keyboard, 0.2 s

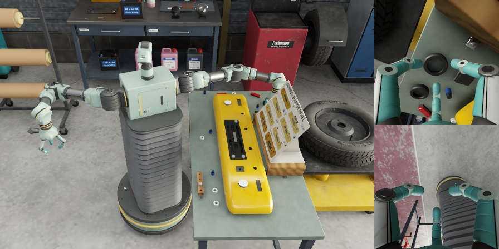R -698 1253 1260, -1 100 0, 49 0 87, 54, tips 0 -35 136, 30 17 136, -30 17 136. L 596 1351 1748, -1 100 0, -48 -1 -88, 63, tips 0 40 142, 34 -20 142, -34 -20 141. Base. Camera 1382, 1 65 76, 100 -2 0

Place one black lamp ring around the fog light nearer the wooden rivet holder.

L> d1 f10
